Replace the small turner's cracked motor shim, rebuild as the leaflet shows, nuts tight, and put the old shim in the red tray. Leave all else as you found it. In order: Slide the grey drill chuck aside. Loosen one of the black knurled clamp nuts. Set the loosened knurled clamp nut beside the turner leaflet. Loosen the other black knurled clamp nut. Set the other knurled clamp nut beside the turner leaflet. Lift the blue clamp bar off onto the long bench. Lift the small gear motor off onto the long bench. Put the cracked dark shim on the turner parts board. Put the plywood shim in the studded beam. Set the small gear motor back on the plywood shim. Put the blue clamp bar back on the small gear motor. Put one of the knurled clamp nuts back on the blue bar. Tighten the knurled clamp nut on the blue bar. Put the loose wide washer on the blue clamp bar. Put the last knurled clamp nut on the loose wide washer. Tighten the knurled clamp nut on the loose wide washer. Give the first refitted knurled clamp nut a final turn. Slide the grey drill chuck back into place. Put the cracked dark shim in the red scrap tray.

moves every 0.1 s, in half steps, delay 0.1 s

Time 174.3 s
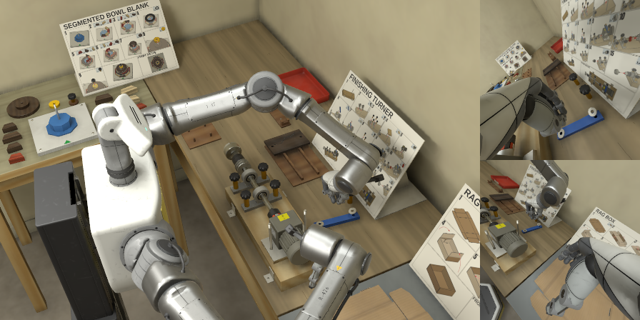C542 R526812491476597506574514565089t510498634i525604636m506604635r488604631e483763393 L544843584499600502535503406000t518452630i524441633m506442631r489454560e493754605

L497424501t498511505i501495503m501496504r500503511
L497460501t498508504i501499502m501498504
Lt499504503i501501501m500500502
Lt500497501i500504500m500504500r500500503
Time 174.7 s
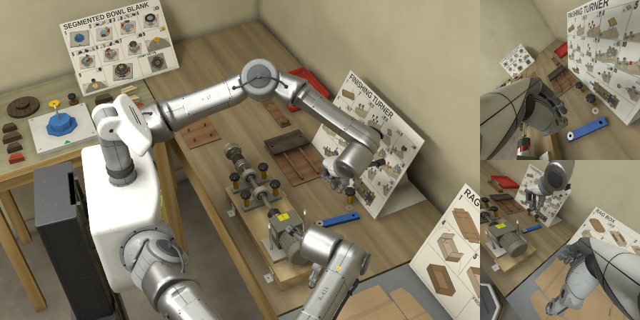C542 R526812491476597506574514565089t510498634i525604636m506604635r488604631e483763393 L544833584499600502535503406002t517459634i526440635m507441635r489457571e491748605

L497498501t501496500i500505500m500505500
L496502502t500502500i500498500m500497500
L495516504500502500500m500495500
L497532505500504500500t500502500i500497500m500497500
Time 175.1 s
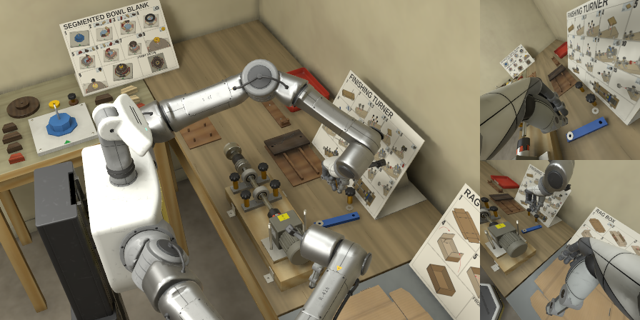C542 R526811491476597506574514565089t510498634i525604636m506604635r488604631e483763393 L544834584499600503535503406003t517459634i526440635m507440635r489457572e491749606

L497540505498506499500t499503500i500496500m500496500
L497544505
L496544507501504498500t499506500i500494500m500494500
L496542507501506498500t500502500i500498500m500498500
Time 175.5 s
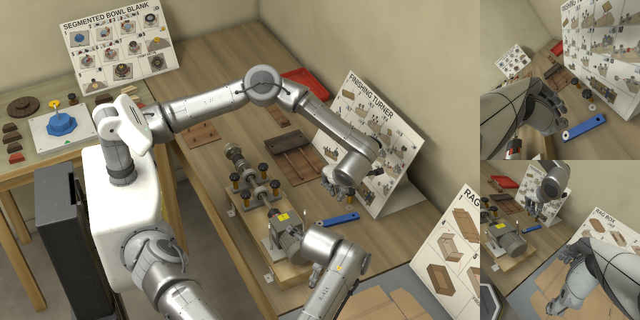C542 R526812491476597506574514565089t510498634i525604636m506604635r488604631e483763393 L544844585499600502532503405011t516463634i526436635m507436635r489457572e493754606

L494542506500506500500t499504500i500496500m500496500
L496544507500504500500i500498500m500498500
L496544507500504500500t499505500i500495500m500495500
L497542505500504500500t500502500i500498500m500498500
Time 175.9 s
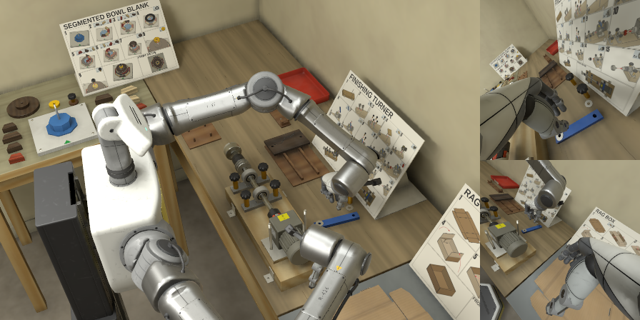C542 R526812491476597506574514565089t510498634i525604636m506604635r488604631e483763393 L543854586499600503528503404021t516468634i526431635m507431635r489457572e494760606

L497536505499504497500t499504500i500496500m500496500
L495530504499504497500t499507500i500494500m500494500
L496516502t499508500i500493500m500493500
hold
